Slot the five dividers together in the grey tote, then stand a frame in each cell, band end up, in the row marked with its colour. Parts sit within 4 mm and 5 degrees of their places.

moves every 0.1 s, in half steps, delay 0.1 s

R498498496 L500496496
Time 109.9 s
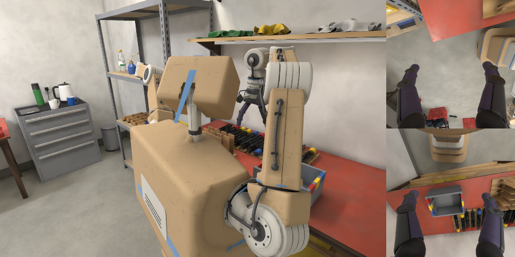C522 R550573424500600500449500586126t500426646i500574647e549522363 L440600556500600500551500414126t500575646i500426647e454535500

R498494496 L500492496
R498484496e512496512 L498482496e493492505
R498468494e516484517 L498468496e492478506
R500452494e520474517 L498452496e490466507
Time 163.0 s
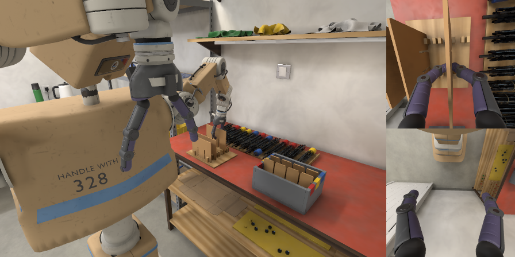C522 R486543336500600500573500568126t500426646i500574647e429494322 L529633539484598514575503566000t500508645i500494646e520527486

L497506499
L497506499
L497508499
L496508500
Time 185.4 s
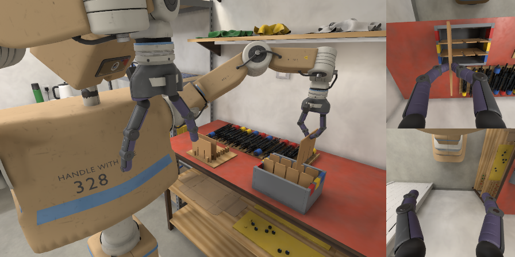C522 R486543336500600500573500568126t500426646i500574647e429494323 L608587436499600499432500573000t500507645i500493646e550515434

hold
hold
L491510499502500495500
L488522498503500492500
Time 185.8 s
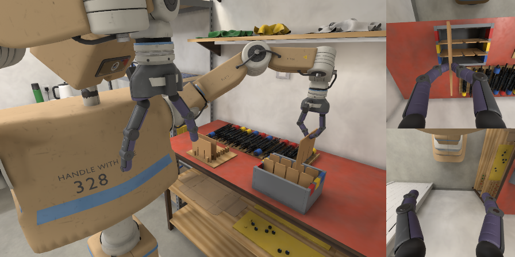C522 R486543336500600500573500568126t500426646i500574647e429494323 L608586436499600499432500573000t500507645i500493646e550514435

L488528497502500490500
L490528496502500490500
L492528497
L495524498501500497500
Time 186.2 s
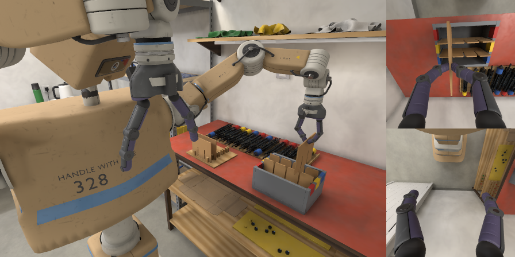C522 R486543336500600500573500568126t500426646i500574647e429494323 L606592436505600501432503573000t500507645i500493646e548515444

L497524499
L497522499
L496518500
L494512500
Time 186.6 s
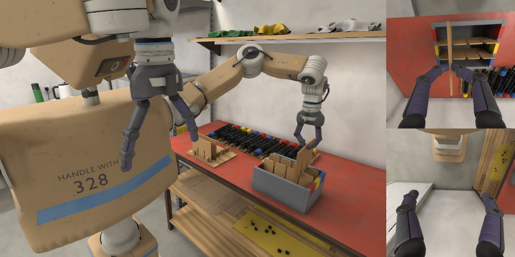C522 R486543336500600500573500568126t500426646i500574647e429494322 L607598435506600501432503573000t500507645i500493646e548518447

L493508499
L492506497
L491506495
L492506497
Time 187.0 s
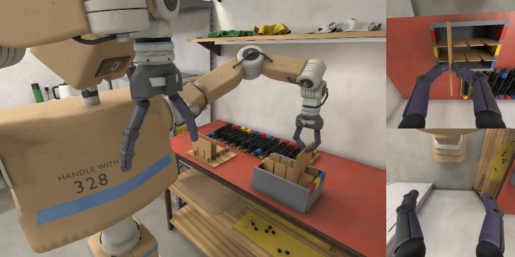C522 R486543336500600500573500568126t500426646i500574647e429494322 L606601435506600501432503573000t500507645i500493646e549519448

L493510499
L496512500
L500520504497500503500
L503526507495500504500
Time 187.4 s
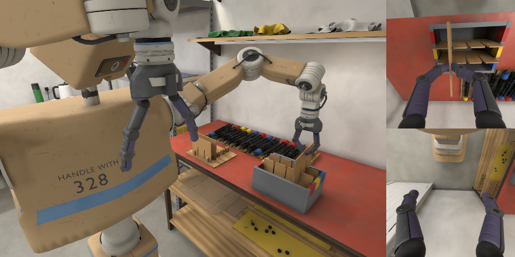C522 R486543336500600500573500568126t500426646i500574647e429494322 L605604435506600501432503573000t500507645i500493646e549520449

L504530509493500505500
L503532507495500504500
L502536506495500504500
L500540504
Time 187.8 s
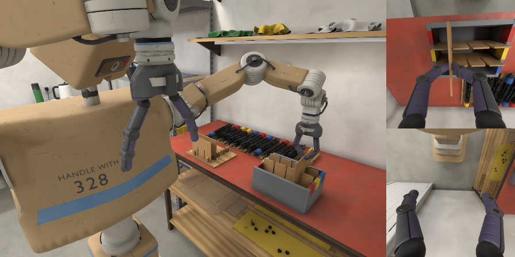C522 R486543336500600500573500568126t500426646i500574647e429494323 L607610436502600498432503573000t500507645i500493646e552525448

L497544503
L496548502
L496542500
L496530500
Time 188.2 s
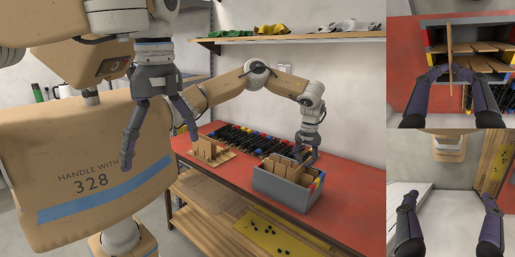C522 R486543336500600500573500568126t500426646i500574647e429494323 L608620437500600497432503573000t500507645i500493646e554530448

L496520500
L496514502
L496506502
hold
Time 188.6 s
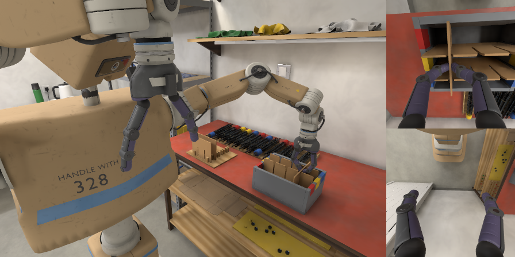C522 R486543336500600500573500568126t500426646i500574647e429494323 L608626437501600497432503573000t500507645i500493646e555533448

hold
Lt500488494i500520490
L496496500t500496498i500507497
Lt500501500i500499500
L494494500t500503500i500497500
Lt500504500i500496500
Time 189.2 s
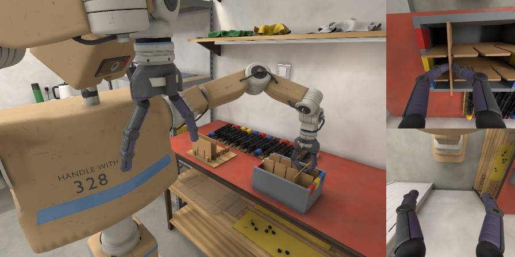C522 R486543336500600500573500568126t500426646i500574647e429494322 L608626437501600496432503573001t500509645i500491646e555533448

L494490502
L493470505498500501500
L489448511497502503500t500502500i500498500
L480438526494508507500t500502501
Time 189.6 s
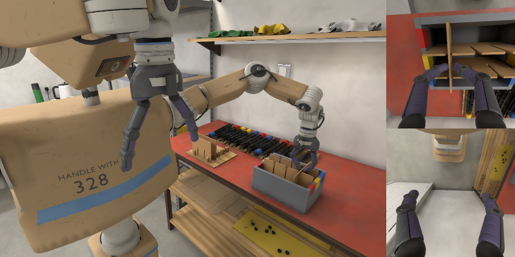C522 R486543336500600500573500568126t500426646i500574647e429494322 L607623437500600496432503573007t500512645i500488646e554532448

L469442544490516513500t500502501i500498501
L457450562485522521500
L451458573480526526500t500501500
L447464579481530527500
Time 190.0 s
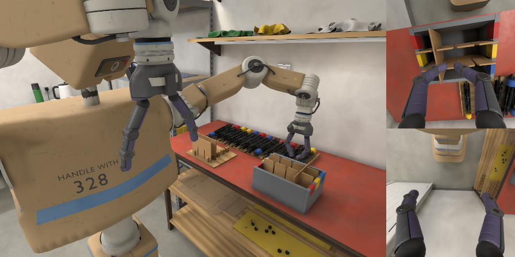C522 R486543336500600500573500568126t500426646i500574647e429494322 L601612447489599488441503580012t500514646i500486647e552528450

L444470582484534529500
L436476590488542529500
L425484599490550533500
L419496601494558531500
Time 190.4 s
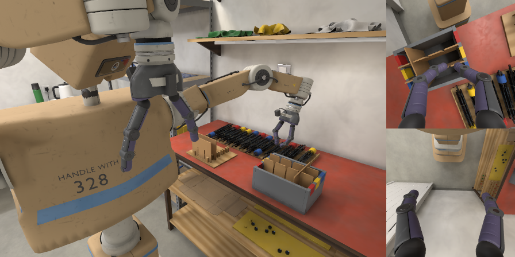C522 R486543336500600500573500568126t500426646i500574647e429494322 L590607465466593483463503593012t500515646i500486647e554532447

L417510602496564528500
L419524597498566520500
L418534593501568517500
L416534590505568511500
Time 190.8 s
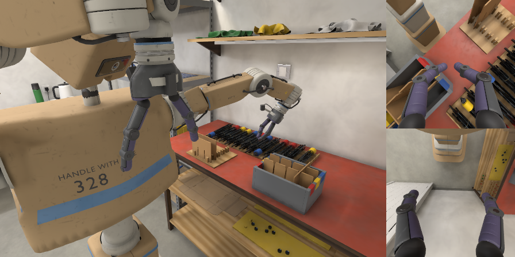C522 R486543336500600500573500568126t500426646i500574647e429494322 L574610486446584501506503600012t500515646i500486647e555536449

L412530585505564507500
L405524579504556500500
L400516572502548495500
L392508567498542490500
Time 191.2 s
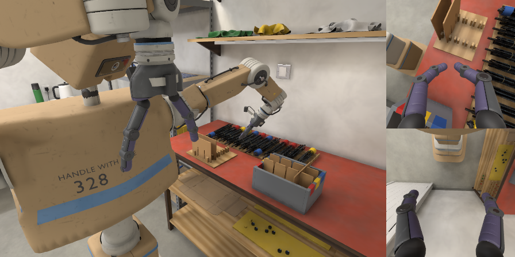C522 R486543336500600500573500568126t500426646i500574647e429494322 L556616504448582525546502589012t500515646i500486647e552528449

L386504563495536487500e454440530
L386500555491530484500
L387496550490524482500
L393494545489520483500
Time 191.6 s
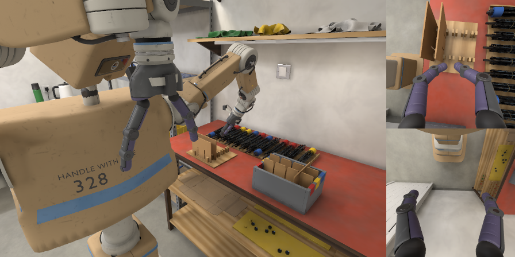C522 R486543336500600500573500568126t500426646i500574647e429494322 L535617517463588531566501575012t500515646i500486647e543515456

L398492541487516484500
L413492535488512488500
L429492528491510489500
L459494517
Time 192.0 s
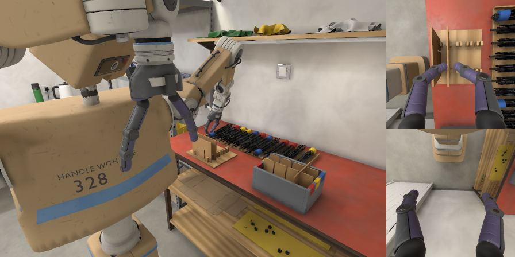C522 R486543336500600500573500568126t500426646i500574647e429494322 L516617524476593526574500567012t500515646i500486647e532510465

hold
L496496500500500500500
L497496499
hold
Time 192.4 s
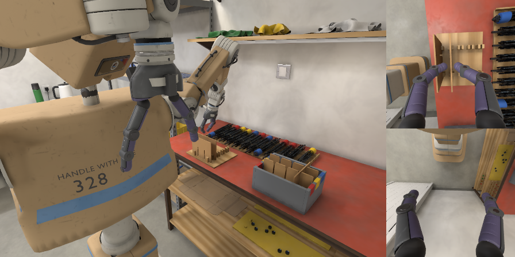C522 R486543336500600500573500568126t500426646i500574647e429494322 L513617526478594526575500566012t500515646i500486647e529509467

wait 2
L498498501
hold
L500498500
hold
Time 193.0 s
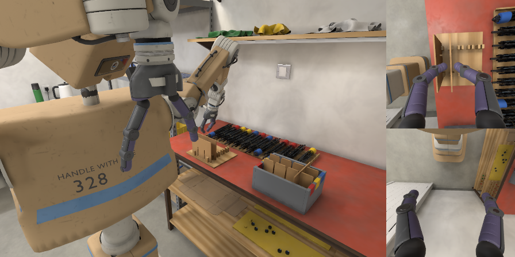C522 R486543336500600500573500568126t500426646i500574647e429494322 L513617526478594526575500566012t500515646i500486647e529509467

hold
hold
L496514500
L496530500
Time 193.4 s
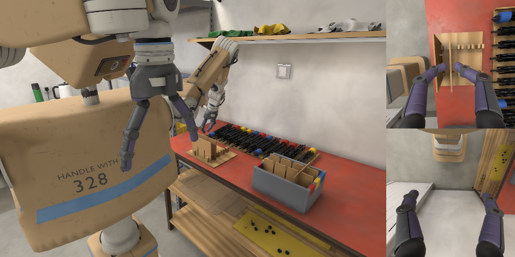C522 R486543336500600500573500568126t500426646i500574647e429494322 L514617526478594526575500566012t500515646i500486647e529509467

L497536499
L498532501
L497528499
L497524499
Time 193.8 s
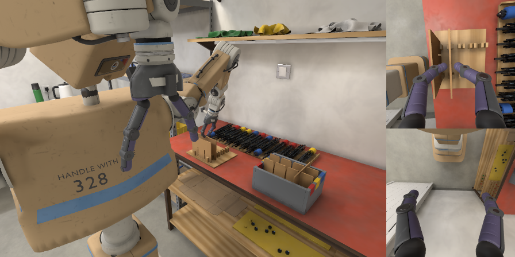C522 R486543336500600500573500568126t500426646i500574647e429494322 L514624526478594526575500566012t500515646i500486647e531514470

L497514499
hold
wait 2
Lt500495500i500506500
L496498502
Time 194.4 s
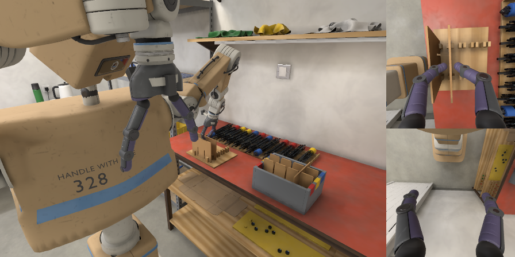C522 R486543336500600500573500568126t500426646i500574647e429494322 L514627526478594526575500566012t500515646i500486647e531516472

L496500502t500495500i500506500
Lt500495500i500506500
L497498499t500495500i500505500
L497496499t500496498i500507497
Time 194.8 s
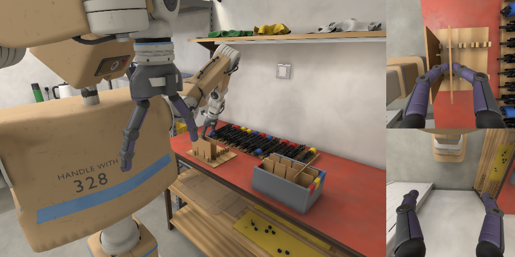C522 R486543336500600500573500568126t500426646i500574647e429494322 L514628526478594526575500566002t500510646i500491647e531517472

Lt500490494i500518490
L497492499t500484490i500527483
L497474499t500482490i500527483
L498454501t500482490i500527484
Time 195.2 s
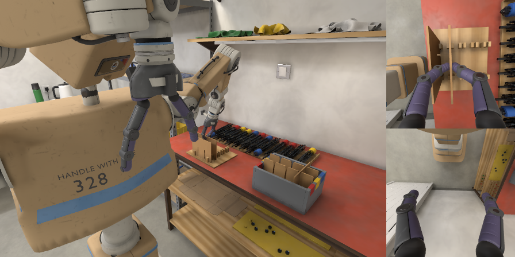C522 R486543336500600500573500568126t500426646i500574647e429494322 L514627526478594526575500566000t500508645i500494646e531516472

L500438500
L504430498500498500500
L519428499501490502500
L538436497499482503500
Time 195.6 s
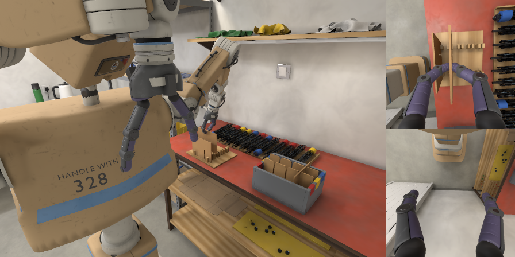C522 R486543336500600500573500568126t500426646i500574647e429494322 L514616526478594526575499566000t500508645i500494646e529509467

L558454493500472500500
L574468486500464500500
L579478477500460500500
L581480470500460500500
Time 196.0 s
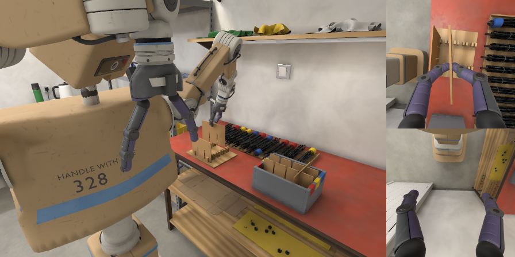C522 R486543336500600500573500568126t500426646i500574647e429494322 L525606524473594522562500579000t500508645i500494646e531506462

L581480459499460498500
L578478454499460498500
L577476446499458498500
L578476437499458498500
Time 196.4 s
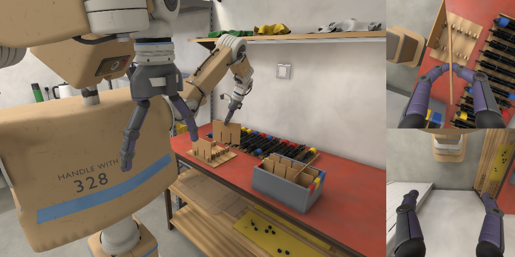C522 R486543336500600500573500568126t500426646i500574647e429494322 L542603516468594513537500593000t500508645i500494646e534507460

L574474429498460496500
L574472423498460494500
L571472420498458494500
L573472415498458496500
